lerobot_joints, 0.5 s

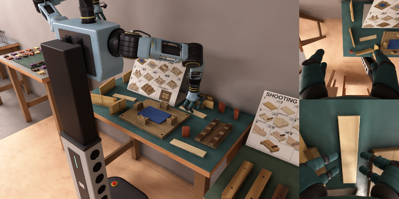R joints 75 42 -120 72 -89 48 38, 488 -299 13, 0 0 -100, -100 8 0, 44, tips 19 -30 114, 19 30 114, -19 30 114, -19 -30 114. L joints -1 115 19 109 120 -97 115, 384 375 460, 0 0 -100, 0 -100 0, 112, tips 19 66 131, 19 -66 131, -19 -66 131, -19 66 131. Torso joints 877. Base. Camera -592 -915 781, 65 58 -49, 65 -76 -4
{"right_j1.pos": 75.2, "right_j2.pos": 41.7, "right_j3.pos": -120.4, "right_j4.pos": 72.0, "right_j5.pos": -88.8, "right_j6.pos": 48.4, "right_j7.pos": 37.8, "right_grip.pos": 39, "right_thumb_x.pos": 18.6, "right_thumb_y.pos": -29.9, "right_thumb_z.pos": 114.3, "right_index_x.pos": 18.6, "right_index_y.pos": 30.3, "right_index_z.pos": 114.4, "right_middle_x.pos": -18.6, "right_middle_y.pos": 30.3, "right_middle_z.pos": 114.4, "right_ring_x.pos": -18.6, "right_ring_y.pos": -30.3, "right_ring_z.pos": 114.4, "left_j1.pos": -0.9, "left_j2.pos": 115.2, "left_j3.pos": 18.8, "left_j4.pos": 108.8, "left_j5.pos": 119.7, "left_j6.pos": -97.0, "left_j7.pos": 115.2, "left_grip.pos": 100, "left_thumb_x.pos": 18.6, "left_thumb_y.pos": 66.1, "left_thumb_z.pos": 131.1, "left_index_x.pos": 18.6, "left_index_y.pos": -66.1, "left_index_z.pos": 131.0, "left_middle_x.pos": -18.6, "left_middle_y.pos": -66.1, "left_middle_z.pos": 131.0, "left_ring_x.pos": -18.6, "left_ring_y.pos": 66.1, "left_ring_z.pos": 131.0, "t1.pos": 877.3, "forward.pos": 0.0, "left.pos": 0.0, "turn_left.pos": 0.0}

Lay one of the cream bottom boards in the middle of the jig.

{"right_j1.pos": 73.4, "right_j2.pos": 40.4, "right_j3.pos": -120.1, "right_j4.pos": 69.6, "right_j5.pos": -88.5, "right_j6.pos": 47.3, "right_j7.pos": 37.0, "right_grip.pos": 39, "right_thumb_x.pos": 18.6, "right_thumb_y.pos": -29.3, "right_thumb_z.pos": 113.9, "right_index_x.pos": 18.6, "right_index_y.pos": 29.9, "right_index_z.pos": 114.1, "right_middle_x.pos": -18.6, "right_middle_y.pos": 29.9, "right_middle_z.pos": 114.1, "right_ring_x.pos": -18.6, "right_ring_y.pos": -29.9, "right_ring_z.pos": 114.1, "left_j1.pos": -0.9, "left_j2.pos": 115.2, "left_j3.pos": 18.8, "left_j4.pos": 108.8, "left_j5.pos": 119.7, "left_j6.pos": -97.0, "left_j7.pos": 115.2, "left_grip.pos": 100, "left_thumb_x.pos": 18.6, "left_thumb_y.pos": 66.1, "left_thumb_z.pos": 131.1, "left_index_x.pos": 18.6, "left_index_y.pos": -66.1, "left_index_z.pos": 131.0, "left_middle_x.pos": -18.6, "left_middle_y.pos": -66.2, "left_middle_z.pos": 131.0, "left_ring_x.pos": -18.6, "left_ring_y.pos": 66.1, "left_ring_z.pos": 131.0, "t1.pos": 877.3, "forward.pos": -0.2, "left.pos": -0.2, "turn_left.pos": 0.0}
